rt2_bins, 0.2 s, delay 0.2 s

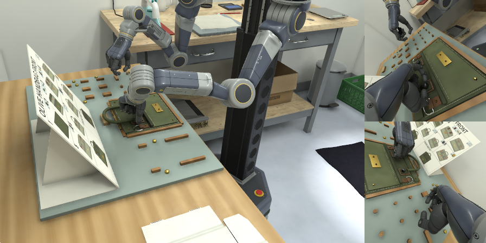R 400 -274 72, 0 0 -100, 96 26 0, 11, tips 17 28 106, 18 66 108, 6 43 74, -10 40 66, -22 39 59. L 512 -29 23, -1 0 -100, 34 94 -1, 7, tips 11 -32 106, 25 -62 108, 7 -45 70, -10 -42 62, -22 -41 56. Base. Camera 1077 736 640, -60 -58 -55, -72 70 4

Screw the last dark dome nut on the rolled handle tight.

0 128 128 128 128 128 128 225 128 128 128 128 128 128 128 128 128 128 128 128 128 128 128 128 128 128 128 128 128 249 128 124 127 129 133 127 128 128 128 128 128 128 128 128 128 128 128 128
